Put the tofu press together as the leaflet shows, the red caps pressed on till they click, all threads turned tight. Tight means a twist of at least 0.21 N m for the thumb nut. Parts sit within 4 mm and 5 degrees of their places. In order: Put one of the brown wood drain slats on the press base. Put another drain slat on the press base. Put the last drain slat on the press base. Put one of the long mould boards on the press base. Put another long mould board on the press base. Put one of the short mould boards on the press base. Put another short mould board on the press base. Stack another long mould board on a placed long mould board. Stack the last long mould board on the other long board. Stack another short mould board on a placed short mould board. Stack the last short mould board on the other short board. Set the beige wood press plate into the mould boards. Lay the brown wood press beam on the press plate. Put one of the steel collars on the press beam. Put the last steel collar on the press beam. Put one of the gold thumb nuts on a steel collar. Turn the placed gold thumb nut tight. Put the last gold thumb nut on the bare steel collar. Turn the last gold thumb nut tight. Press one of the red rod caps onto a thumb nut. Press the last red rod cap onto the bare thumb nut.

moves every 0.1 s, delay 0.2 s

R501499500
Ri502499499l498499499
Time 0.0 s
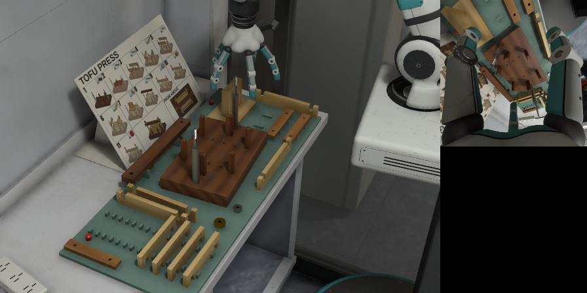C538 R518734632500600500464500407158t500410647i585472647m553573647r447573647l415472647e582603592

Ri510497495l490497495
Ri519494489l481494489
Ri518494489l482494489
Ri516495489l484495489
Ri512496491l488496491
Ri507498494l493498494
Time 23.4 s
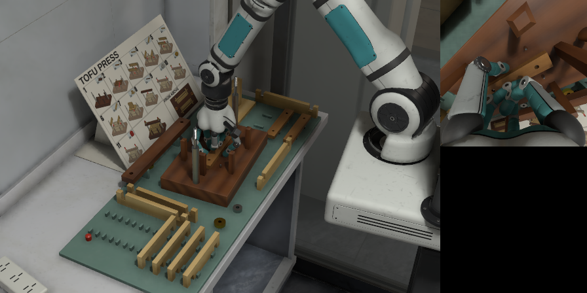C538 R501782613500600500408500540040t500472646i480507593m517523647r484523646l512504623e548635580

hold
Rm499500500
Rm499500500
hold
Rm499500499
Rm499499499
R499499501
R497498502m500499500
R497493502
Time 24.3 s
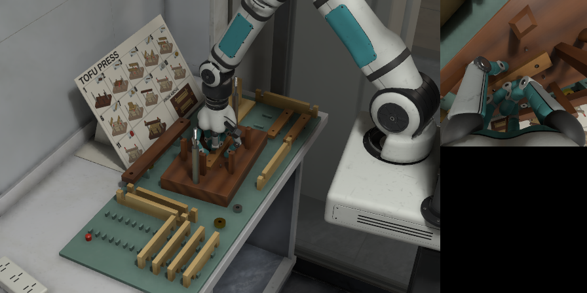C538 R501782613500600500408500540041t500471647i480507593m516523646r484523646l512504623e548635580

R499490501m501500501
R501492500
hold
hold
hold
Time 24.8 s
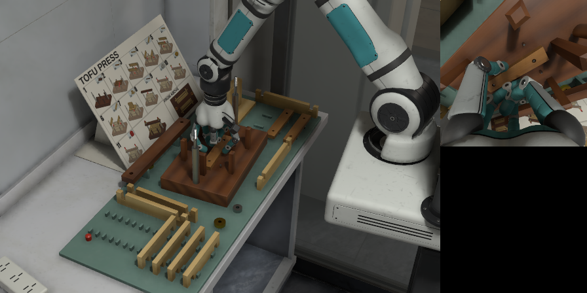C538 R500779614500600500408500540041t500471647i480507593m517523647r484523646l512504623e549634579

R501488500
R502475500
R506462501
R513455503
R529461505500501500500
R543474508
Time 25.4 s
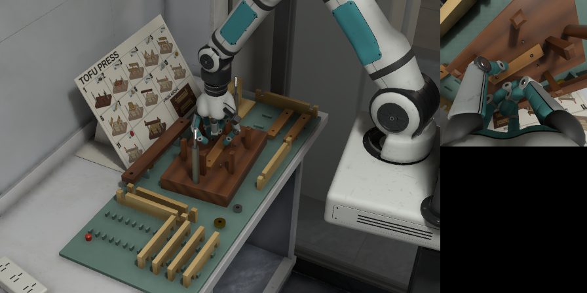C538 R502766614500600500408500540041t500471647i480507593m517523647r484523646l512504623e558625574

R551491511500502500500
R554504513
R553510517500501499500
R550510523500502499500
R546511530
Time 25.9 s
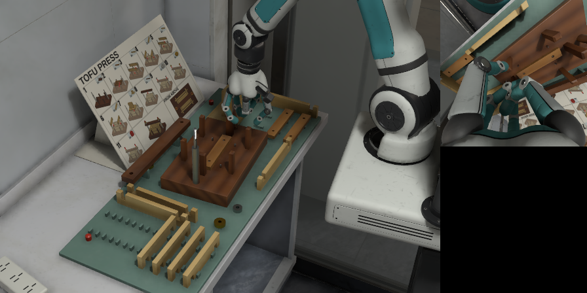C538 R526759619499600500409499542041t500471647i480507593m517523647r484523646l512504623e573618573

R542511536500502499500
R538512541
R533514543501501500500
R529520541501502500500
R524525536
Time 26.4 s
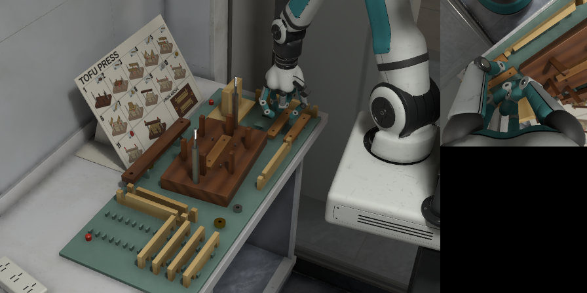C538 R550766638499600499411500545041t500471647i480507593m517523647r484523646l512504623e579622586

R516529525
R509530514
R504524506
R501517501
R500508499
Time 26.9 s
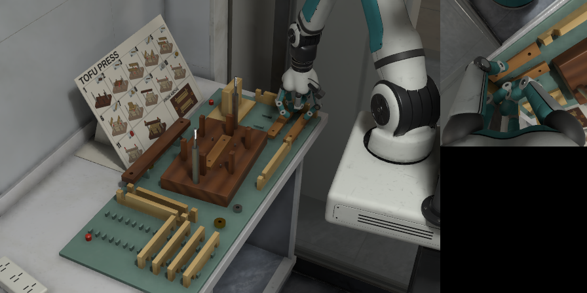C538 R559780652499600499412500547041t500471647i480507593m517523647r484523646l512504623e579633601

hold
hold
hold
hold
hold
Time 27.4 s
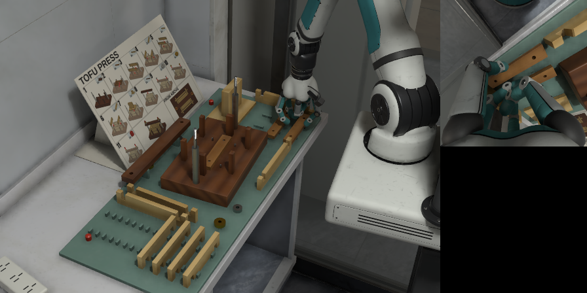C538 R559784652500600500412500547041t500471647i480507593m517523647r484523646l512504623e578634602

hold
R500499499
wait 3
R500506499
R500513499
R501514499
R501511499
R501506499
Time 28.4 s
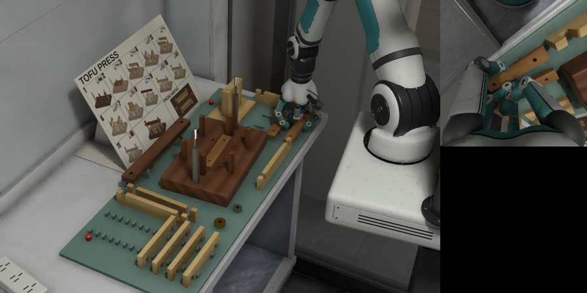C538 R559788652500600500412500547041t500471647i480507593m517523647r484523646l512504623e577637605

hold
hold
Rt500508500m495493500r504493500
hold
Rt500507500r504494500
Rt500504500m497497499
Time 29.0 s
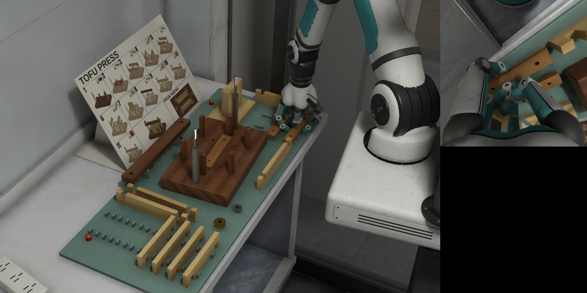C538 R559790652500600500412500547031t500477647i480507593m514519647r486519647l512504623e577638606

Rt500506498m496495497r503496499
Rt500509497m495494497r504494499
Rt500511495m495492496r505492498
Rt500513493m495491495r505491496
Rt500514492m496489495r505489495
Rt500515491m496488494r503490495
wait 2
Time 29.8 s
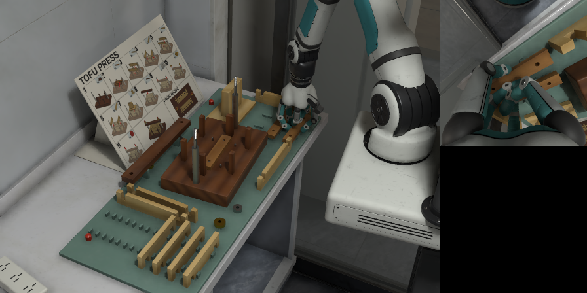C538 R559790652500600500412500547026t500479647i480507593m512518647r489518648l512504623e577638606

R500488499
R500475499
R497462496
R492454491501500501500
R480458482502500503500
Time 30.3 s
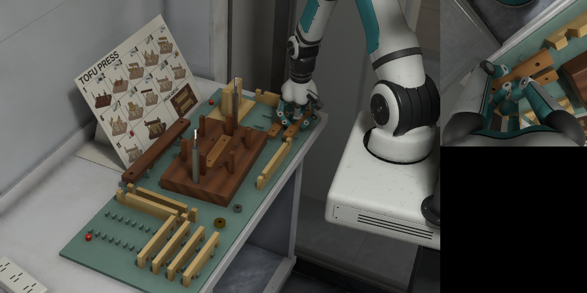C538 R559783652500600500412500547026t500479646i480507593m512518647r488518648l512504623e578632600

R469468473502499504500
R462477467502498505500
R460482465502498506500
R459485464502498506500
R459486464502498506500
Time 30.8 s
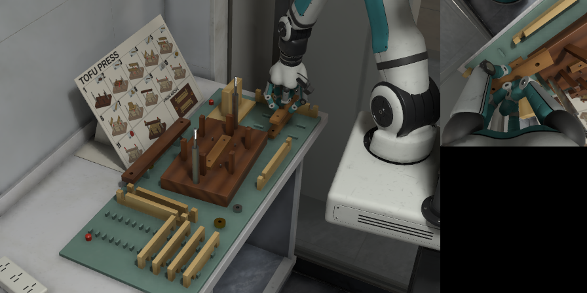C538 R543764639493600504411492545026t500479646i480507593m512518647r488518648l512504623e577620581

R459486464502498507500
R459486464502498507500
R459489464502498506500
R461497466502498506500
R470518476502499505500
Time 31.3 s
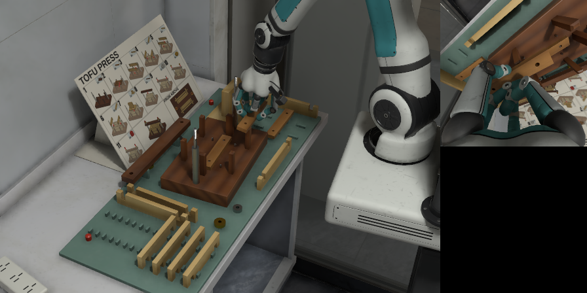C538 R520757620482598509411480541026t500479646i480507593m512518647r488518648l512504623e575616568

R483537486
R493542494500500502500
R499536499
R502526501
R501517501
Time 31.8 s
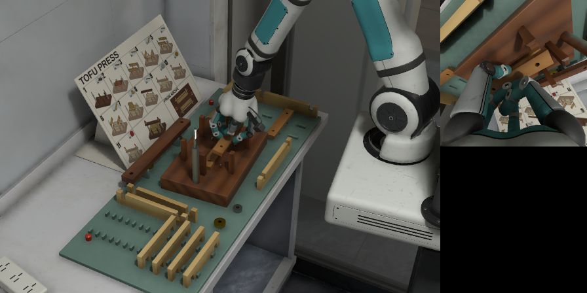C538 R508771610477597511412474539026t500479646i480507593m512518647r488518648l512504623e562623573

R501508500
R501502500
hold
hold
hold
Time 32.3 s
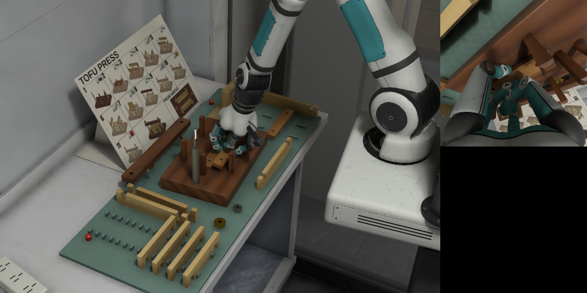C538 R509778610476597511412474539026t500479646i480507593m512518647r488518648l512504623e559626576

R501500499501500501500
R502500498502500502500
R502501499
R502503500
R501504500
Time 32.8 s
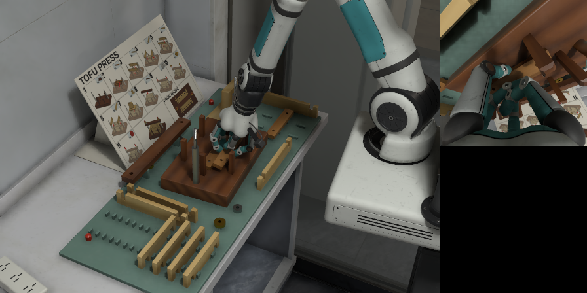C538 R509778610475596513412472539026t500479646i480507593m512518647r488518648l512504623e558626576

R501504500
hold
hold
Rt500501500m501498499r499498498
Rm501496499r499496497
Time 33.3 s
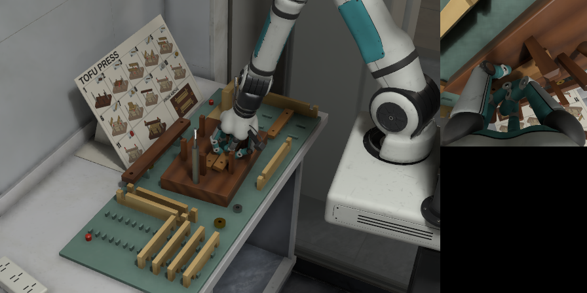C538 R509780610475596513412472539026t500479646i480507593m512518647r488518648l512504623e557627577

Rt500491500m505504500r494504499
Rt500487498m506506499r494506499
Rt500488497r494508500
Rt500488496m502505500r498505501
Rt500495497m499501501r501501502
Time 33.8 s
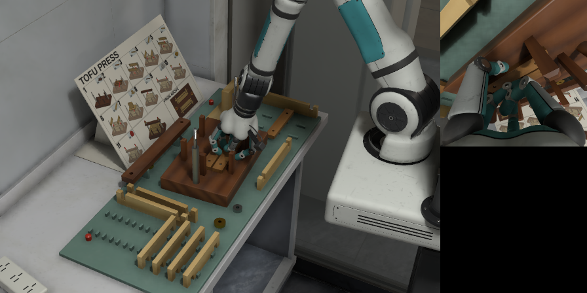C538 R509780610475596513412472539043t500468645i480507593m517522646r483522646l512504623e557627577

R501500500t500503500
Rt500508503r502498500
Rm500499500r501499499
Rt500508503
Rt500509503
